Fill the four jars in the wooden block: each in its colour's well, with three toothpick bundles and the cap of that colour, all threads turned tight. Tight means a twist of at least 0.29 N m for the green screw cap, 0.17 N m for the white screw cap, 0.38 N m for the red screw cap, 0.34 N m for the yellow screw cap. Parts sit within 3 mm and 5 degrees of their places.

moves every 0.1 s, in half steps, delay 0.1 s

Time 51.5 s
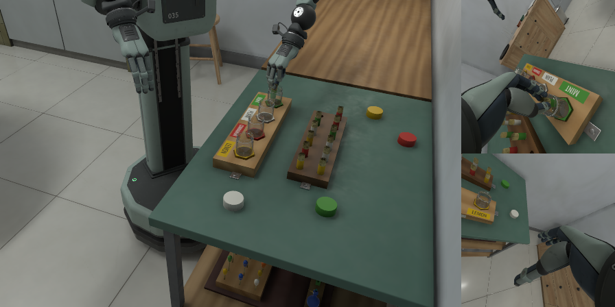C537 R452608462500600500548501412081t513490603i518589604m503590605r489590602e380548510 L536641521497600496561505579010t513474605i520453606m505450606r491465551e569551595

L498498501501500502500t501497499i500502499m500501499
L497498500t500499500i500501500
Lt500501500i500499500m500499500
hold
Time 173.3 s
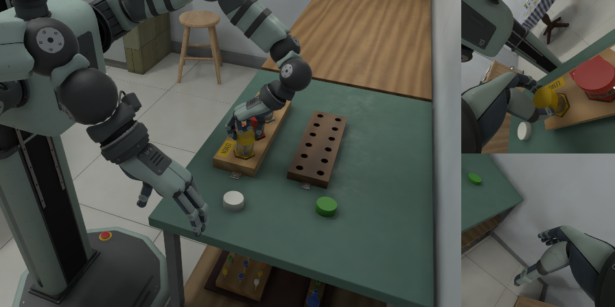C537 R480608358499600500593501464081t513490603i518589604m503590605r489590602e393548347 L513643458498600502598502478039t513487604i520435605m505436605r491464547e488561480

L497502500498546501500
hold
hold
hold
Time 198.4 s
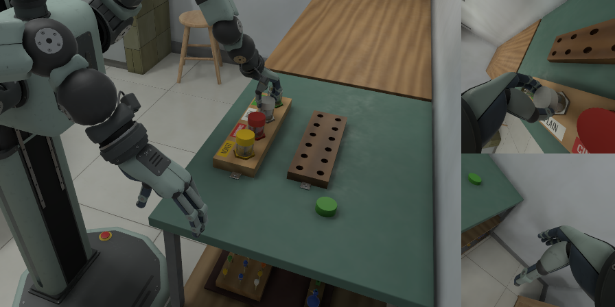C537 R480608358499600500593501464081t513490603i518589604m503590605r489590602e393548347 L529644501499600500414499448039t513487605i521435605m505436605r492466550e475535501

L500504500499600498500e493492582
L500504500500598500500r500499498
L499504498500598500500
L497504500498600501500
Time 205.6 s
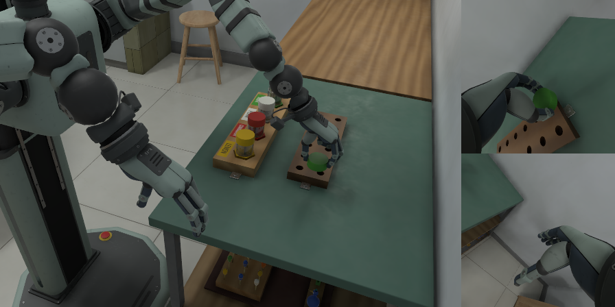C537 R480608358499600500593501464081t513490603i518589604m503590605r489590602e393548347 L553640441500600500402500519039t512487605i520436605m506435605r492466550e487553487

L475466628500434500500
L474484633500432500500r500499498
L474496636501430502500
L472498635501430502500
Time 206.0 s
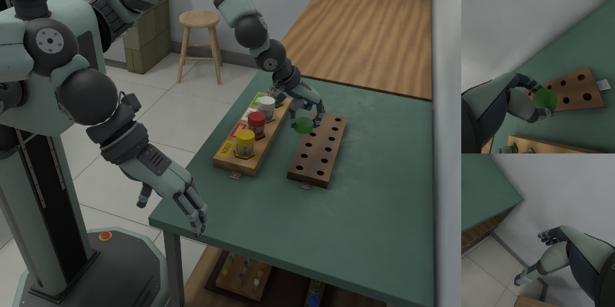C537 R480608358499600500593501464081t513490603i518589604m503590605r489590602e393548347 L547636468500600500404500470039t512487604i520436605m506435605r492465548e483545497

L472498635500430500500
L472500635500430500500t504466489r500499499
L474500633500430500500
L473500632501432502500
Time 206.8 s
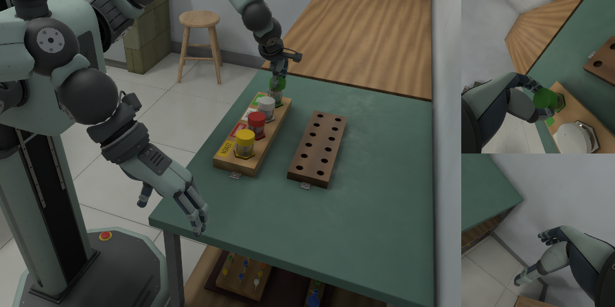C537 R480608358499600500593501464081t513490603i518589604m503590605r489590602e393548347 L537636519500600500466500406039t513487605i520436605m506435605r492464547e484545515

L496510518501492502500
L498504504
L497500500502500499500
L497498500
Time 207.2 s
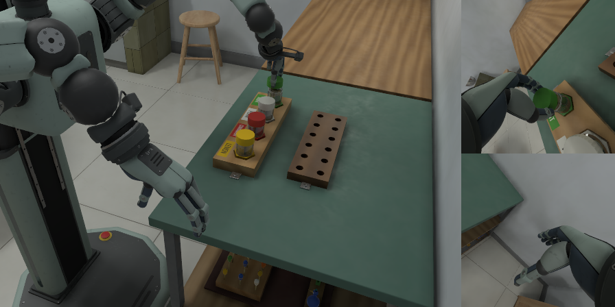C537 R480608358499600500593501464081t513490603i518589604m503590605r489590602e393548347 L536638521500600500470500405039t513487605i520436605m506435605r492464547e484546515

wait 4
L497500500
hold
hold
hold
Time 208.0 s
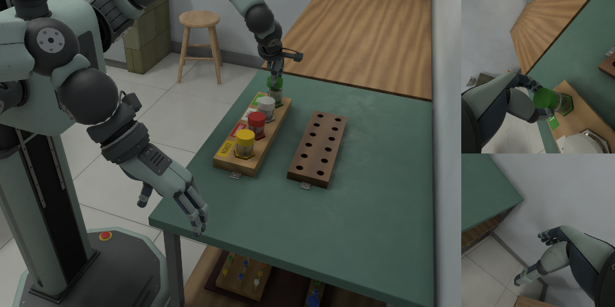C537 R480608358499600500593501464081t513490603i518589604m503590605r489590602e393548347 L536638521500600501470501405039t513487605i520436605m506435605r492464547e484546515

L503500500
L507502502499498498500
L504504502499492498500
L500506503500484500500
L498506501500474500500e513516471
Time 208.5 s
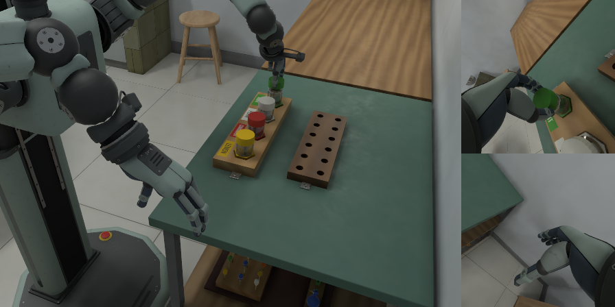C537 R480608358499600500593501464081t513490603i518589604m503590605r489590602e393548347 L537639521501600500474500404039t513487605i520436605m506435605r492464547e486548514

L497506500500462500500
L497506500500452500500e518524450
L497506500500446500500e518528444
L498504501500444500500e517534443
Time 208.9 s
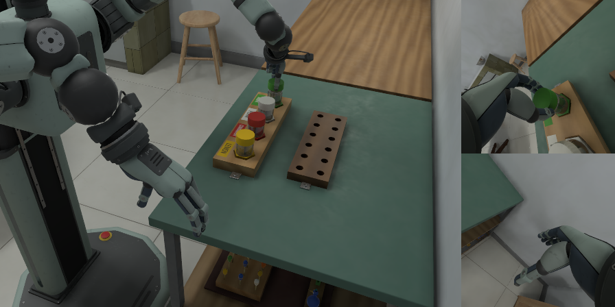C537 R480608358499600500593501464081t513490603i518589604m503590605r489590602e393548347 L537640521501600501503501400039t513487605i520436605m506435605r492464547e489552505

L498504501500444500500e517540445
L498504501500450500500
L497506500498460501500
L498510501498476501500
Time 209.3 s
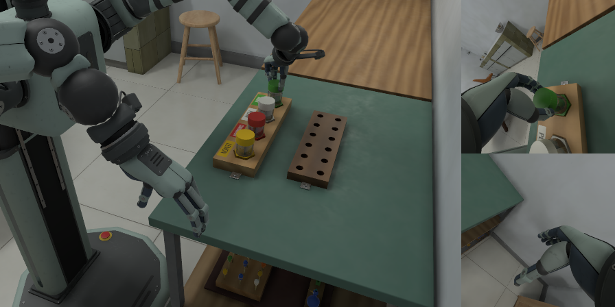C537 R480608358499600500593501464081t513490603i518589604m503590605r489590602e393548347 L537641521500600501540501408039t513487605i520436605m506435605r492464547e492560497

L497510502500498500500
L497506502500534500500
L497504502500568500500e478448521
L497504502500592500500
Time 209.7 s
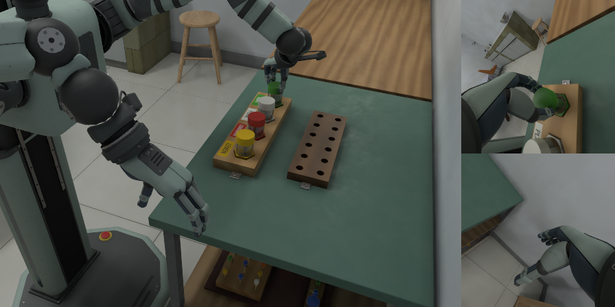C537 R480608358499600500593501464081t513490603i518589604m503590605r489590602e393548347 L537643521500600501532501405039t513487605i520436606m506435605r492464547e491556499

L498504501499606498500
L498504501499612498500
L498504501499614498500
L500504500500614500500
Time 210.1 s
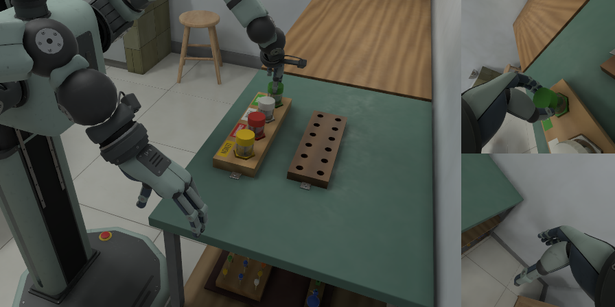C537 R480608358499600500593501464081t513490603i518589604m503590605r489590602e393548347 L537643521501600500458501409039t514487605i520436606m506435605r492464547e482543509

L500504500500612500500
L498504501499608498500
L498504501499606498500
L498504501499606498500
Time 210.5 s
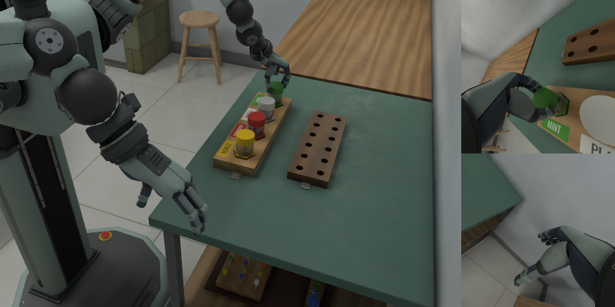C537 R480608358499600500593501464081t513490603i518589604m503590605r489590602e393548347 L537643521500600499406500465039t514487605i520436606m506435605r492464547e474539530

L500504500499606498500
L500504500499610498500
L499502498500612497500
L499502498500614497500t501466489i499518496m499517495
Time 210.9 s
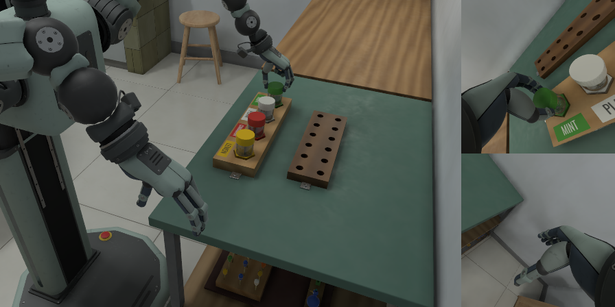C537 R480608358499600500593501464081t513490603i518589604m503590605r489590602e393548347 L537643521500600499409500541039t514488605i520436606m506436605r492464547e469545545

L499502498499614498500
L498502501499614498500
L498502501499614498500e551562495
L497502500499614498500
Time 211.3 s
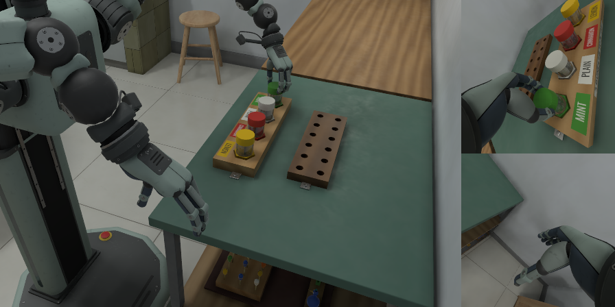C537 R480608358499600500593501464081t513490603i518589604m503590605r489590602e393548347 L538644521499600499467501594039t514488604i521436606m505436605r492464547e477555546

L497502500499612498500
L497502500499614498500
L497502500499614498500
L498502501500612500500
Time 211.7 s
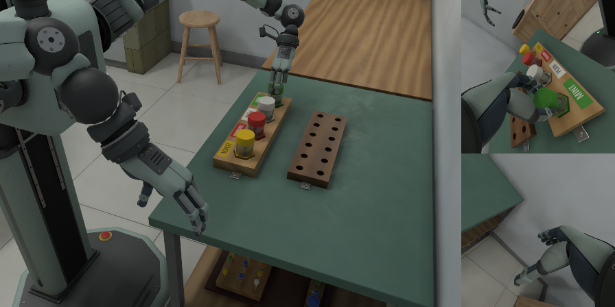C537 R480608358499600500593501464081t513490603i518589604m503590605r489590602e393548347 L538643521499600499546501589039t514488604i521436606m505436605r492464547e489569538

L498502501500612500500
L497504500500606500500
L497504500499594498500
L498502501500562500500
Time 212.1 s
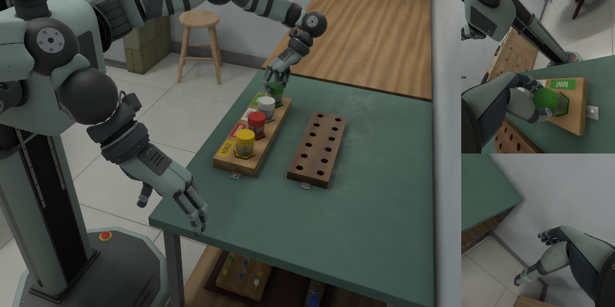C537 R480608358499600500593501464081t513490603i518589604m503590605r489590602e393548347 L537644521498600500595501532039t513487604i521436606m504436605r492464547e496578527

L498502501500528500500
hold
hold
L498500501t501469492i497516496m500516495
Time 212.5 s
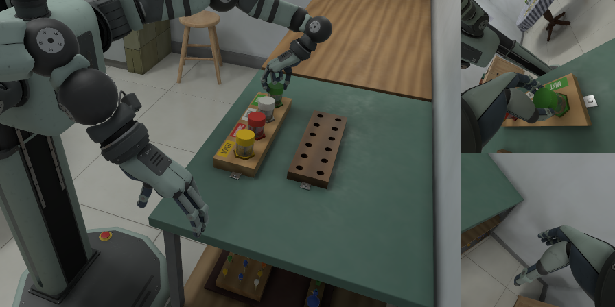C537 R480608358499600500593501464081t513490603i518589604m503590605r489590602e393548347 L537643521498600500599501513039t513487604i521436606m504436605r492464547e496578525

Lt500486498i499507499m500507499
L498500501499502498500t501500500i501500500m500500501
Li501500500m500499500
L497500500t500501500i500499500
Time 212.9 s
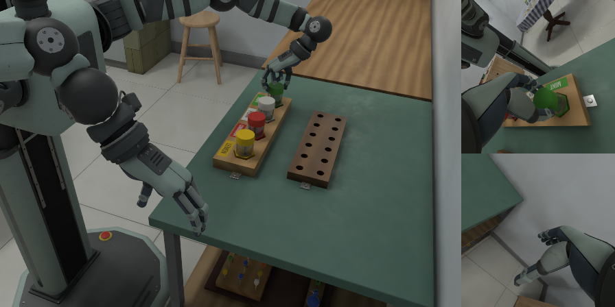C537 R480608358499600500593501464081t513490603i518589604m503590605r489590602e393548347 L538643521499600500599501513042t513489605i522435606m504434606r492464547e496578525

L497500500500494500500m500500499
L497500500500466500500t500501500i500499500m500499500
L497500500500434500500t500505500i500495500m500495500r500501501
L498498501500410500500t500507500i499491500m501491500r500501504
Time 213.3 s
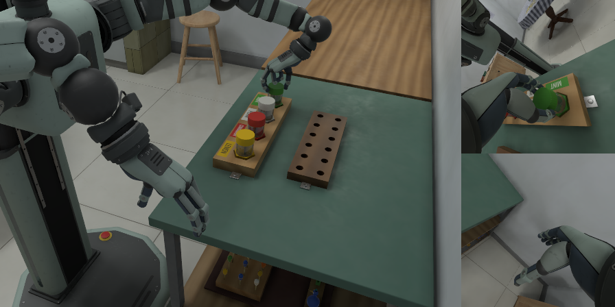C537 R480608358499600500593501464081t513490603i518589604m503590605r489590602e393548347 L538644521499600500596501528045t513490605i522433606m504433606r492464547e495577529

L498496501500398500500t500505500i498494500m501494500r500502505
L496498501498392501500t500501500i499498500m501498500r500502505
L496498498498390501500m500501500r500501505
L497498500500390500500e449432545
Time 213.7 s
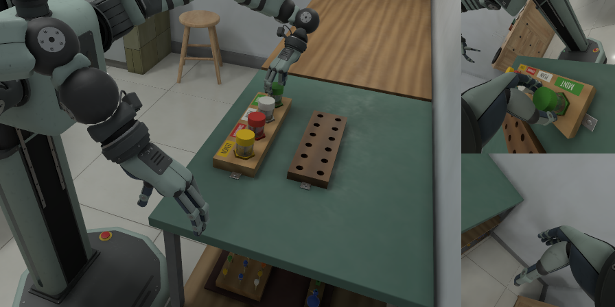C537 R480608358499600500593501464081t513490603i518589604m503590605r489590602e393548347 L538644521498600499551502586056t513495605i520426606m505426606r492467552e487567540

L499496498500390500500
L497498500500392500500
L497498500500392500500r500500501
L500498500500392500500
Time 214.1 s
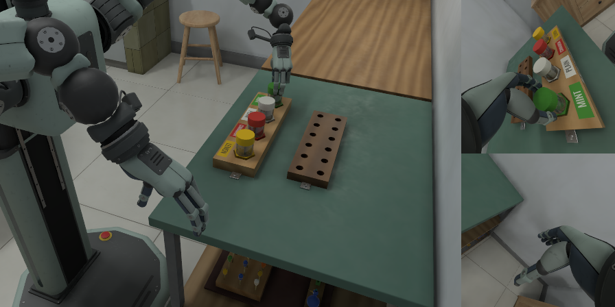C537 R480608358499600500593501464081t513490603i518589604m503590605r489590602e393548347 L537644521499600498474502596055t513495605i520427606m505427606r492466555e475554548

L500498500502390499500
L499498498502390499500
L497498500500392500500
L500496500500394500500
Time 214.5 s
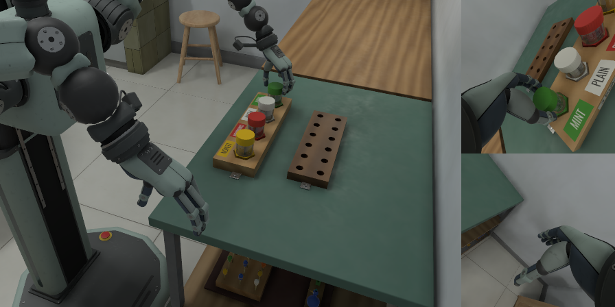C537 R480608358499600500593501464081t513490603i518589604m503590605r489590602e393548347 L537644521500600499412501548055t513495605i520427606m505427606r492466556e468545546

L500498500500394500500e523470431
L499498498500396500500
L499498498500396500500
L498498501501392502500
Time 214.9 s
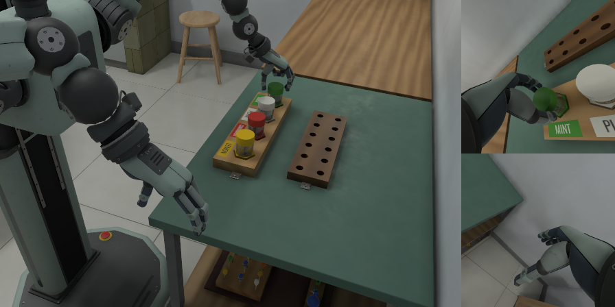C537 R480608358499600500593501464081t513490603i518589604m503590605r489590602e393548347 L537644521500600499403500475055t513495605i520427606m505427606r492466556e475539528

L498498501501390502500
L498498501502388499500
L498500501502388499500
L498500501500390500500
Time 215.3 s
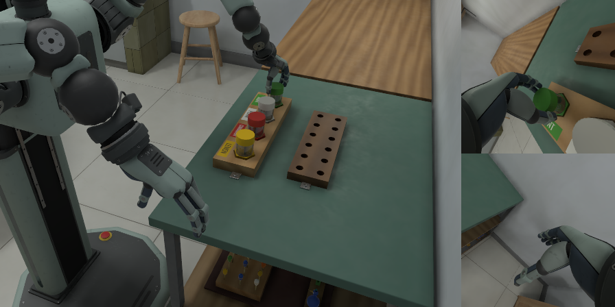C537 R480608358499600500593501464081t513490603i518589604m503590605r489590602e393548347 L537643521501600501450501413055t513495605i520427606m505427606r492466556e484544508

L498500501500392500500
L497500502500398500500
L496500501500412500500
L497498500498444501500
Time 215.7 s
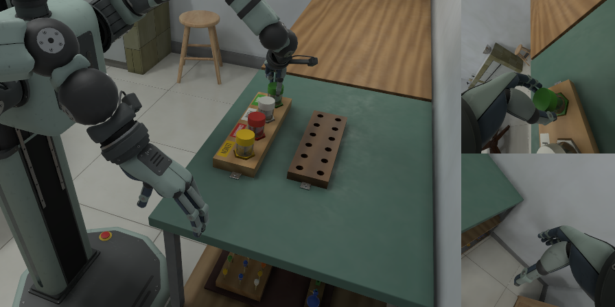C537 R480608358499600500593501464081t513490603i518589604m503590605r489590602e393548347 L537643521500600501524501403055t513495605i520427606m505427606r492466556e491557498

L497498500498478501500
L497498502500496500500
hold
hold
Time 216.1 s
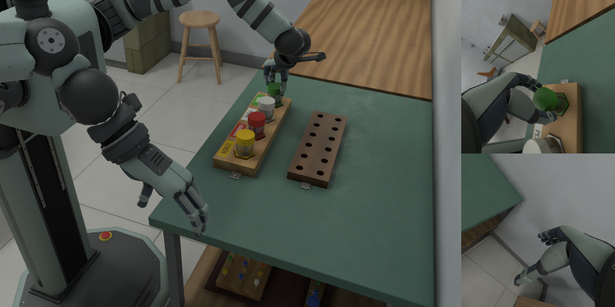C537 R480608358499600500593501464081t513490603i518589604m503590605r489590602e393548347 L537643521500600501540501408055t513495605i520427606m505427606r492466556e492560497

hold
hold
L498500504
hold
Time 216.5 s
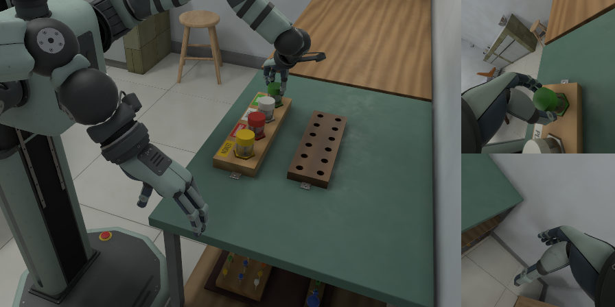C537 R480608358499600500593501464081t513490603i518589604m503590605r489590602e393548347 L537643521500600501540501408055t513495605i520427606m505427606r492466556e492560497

hold
hold
L497496502499500498500t500497500m500503500
Lt500495500i499503500m500505500
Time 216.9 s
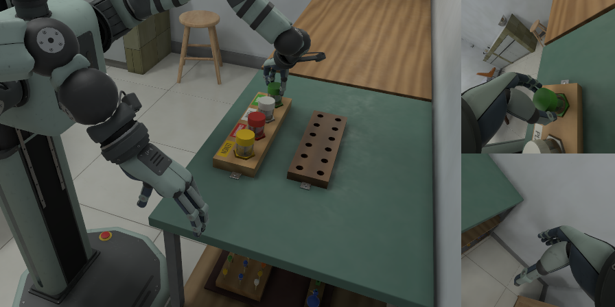C537 R480608358499600500593501464081t513490603i518589604m503590605r489590602e393548347 L537643521500600501540500408054t513494605i520427606m505427606r492466556e492560498

Lm500505500
L496500501t500496500i500503500m500505500
L496502501t500496500i500503500m500505500
L497502502t500496500i500503500m500506500
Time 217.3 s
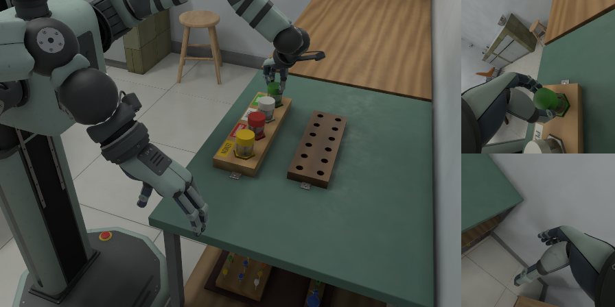C537 R480608358499600500593501464081t513490603i518589604m503590605r489590602e393548347 L537643521501600500540500408045t513490605i520430606m505433606r492466556e492559498

L497502502t500501500i500504500m500501500
L497502502498506501500i500505500
L498504501500532500500i500505500
L500502503500562500500t500499500i500501500m500501500
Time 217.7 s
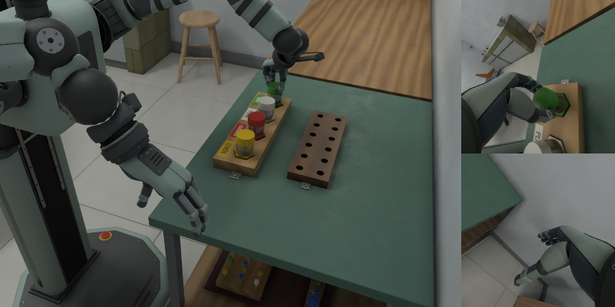C537 R480608358499600500593501464081t513490603i518589604m503590605r489590602e393548347 L537644522500600500531500405044t513491605i520435606m505434606r492466556e491557499

L498500501499588498500t500486499i500506499m500507498r500500499
L498498501499602498500t501473494i499512497m500513496r500500497
L497498502500606500500t502465490i498517496m500517494
L498498501500606500500r500500497
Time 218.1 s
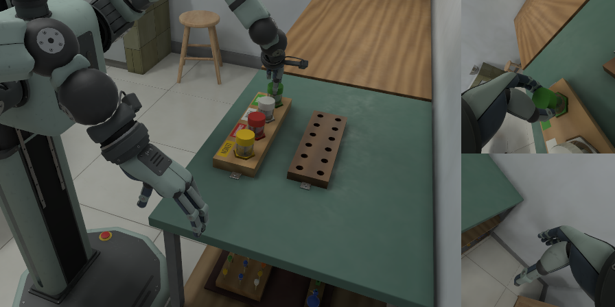C537 R480608358499600500593501464081t513490603i518589604m503590605r489590602e393548347 L537644522500600500463500407039t514488604i520436605m505436605r492466553e484545508

L500500503500606500500t501466489i498518495m500519494e464468579
L500500503499606498500r500500498
L500498503499604498500r500500498
L500498503500604500500
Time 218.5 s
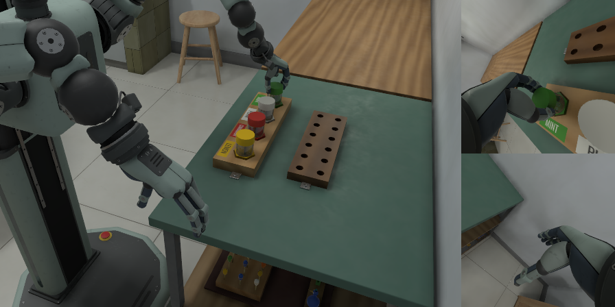C537 R480608358499600500593501464081t513490603i518589604m503590605r489590602e393548347 L537644521499600500409499459039t514488605i520436605m506436605r492466551e476540526

L500500503500604500500t500466489m499518494r500500498
L498500501500606500500
L498498501500608500500
L500498503500608500500i499518496r500499499
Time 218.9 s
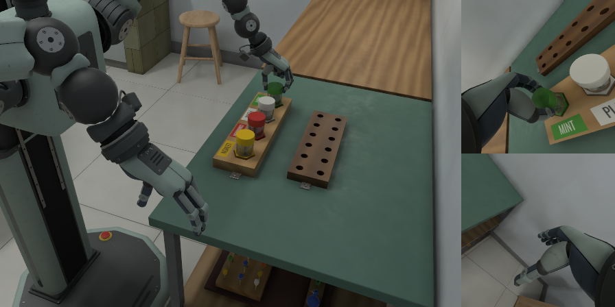C537 R480608358499600500593501464081t513490603i518589604m503590605r489590602e393548347 L537645521499600500406499533039t514488604i520436605m505436605r492466549e469544545

L500500503500608500500
L500500503500608500500
L498498501500608500500
L498498501500608500500r500499499
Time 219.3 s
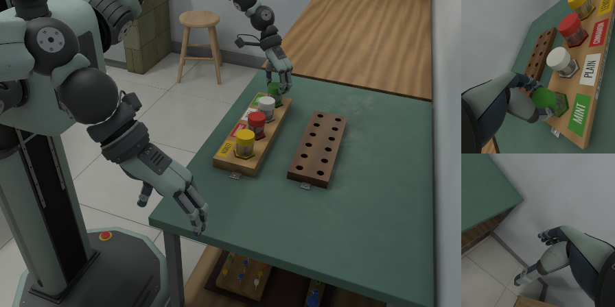C537 R480608358499600500593501464081t513490603i518589604m503590605r489590602e393548347 L538645521499600500456499590039t514488604i521436605m505436605r492465548e475552547

L497500500500608500500
L497500500500608500500
L496500501502606499500
L496500501502606499500
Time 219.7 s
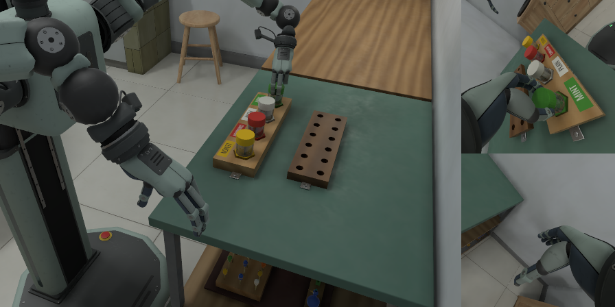C537 R480608358499600500593501464081t513490603i518589604m503590605r489590602e393548347 L538645521500600500533500595039t514488604i521436605m505436605r492464547e486564541

L496500501500606500500
L497498500501606502500e540550443
L497498500503596500500
L497498500502584499500
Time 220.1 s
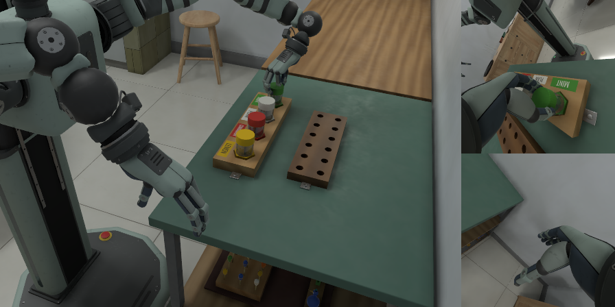C537 R480608358499600500593501464081t513490603i518589604m503590605r489590602e393548347 L537645521500600500588500547038t517487604i520436605m504436605r492464547e494574530

L497498500500552500500t495466489r500499499
L497498502500522500500
Lt490466489i499520495
L497498502502502499500
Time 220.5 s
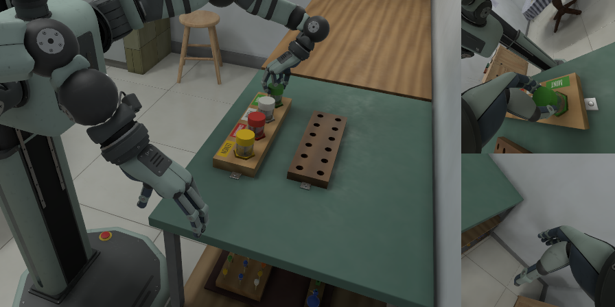C537 R480608358499600500593501464081t513490603i518589604m503590605r489590602e393548347 L537645521500600500597500526038t520487604i520435605m503438605r492464546e495576526

L498498501
L498498501502504499500t489466489
L498498501502524499500
L498498501502546499500
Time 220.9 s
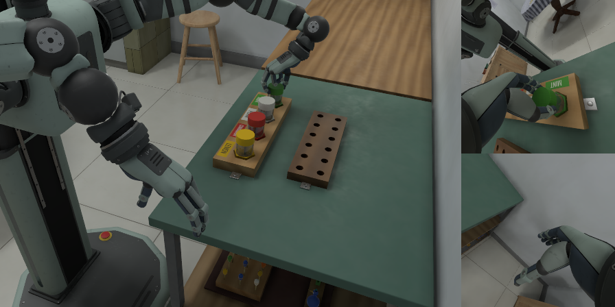C537 R480608358499600500593501464081t513490603i518589604m503590605r489590602e393548347 L537645521500600500598500520038t519487604i520436605m503437605r492464546e496576525

L498498501500540500500t488466488i498518495m503517494
L498498501500520500500
hold
Lt487466488i498519495
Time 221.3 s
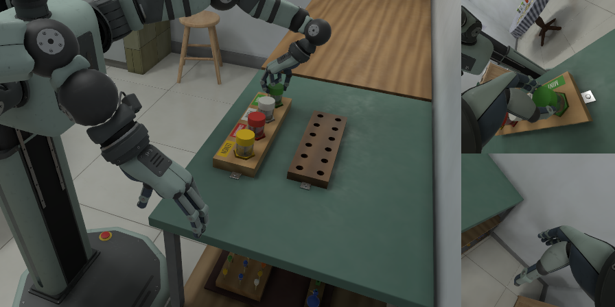C537 R480608358499600500593501464081t513490603i518589604m503590605r489590602e393548347 L537645521500600500600500503038t518487604i520435605m504437605r492464546e497577522

L498498504502504499500
L498498504502520499500t486466488i499519496
L498498504502536499500
L498498504500532500500
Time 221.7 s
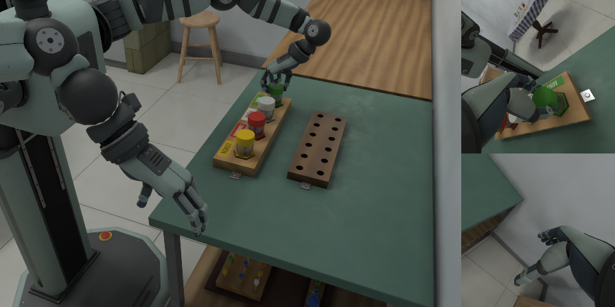C537 R480608358499600500593501464081t513490603i518589604m503590605r489590602e393548347 L537645520501600500600499491038t517487604i520435605m504437605r492464546e497577520

hold
Lt490468489i499521495m502516495
hold
Lt505482495i498515496m500510497
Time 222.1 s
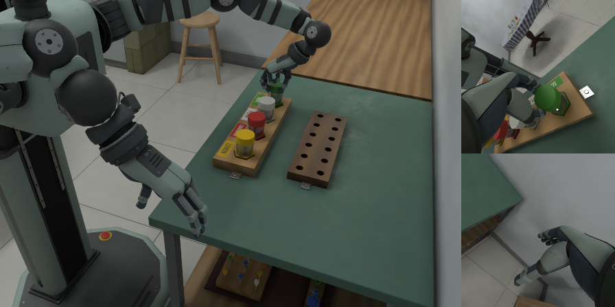C537 R479608358500600500593500464081t513490603i518589604m503590605r489590602e393548347 L537644520500600500599500484015t495470598i521441605m506444604r492464546e497577519

L502500506502496499500t507503503i499501500m499500500
L503498508502492499500t505515505i500493501m500494501
L502500506499488498500t505515504i500493501m499493501
L499500506499484498500t507513503
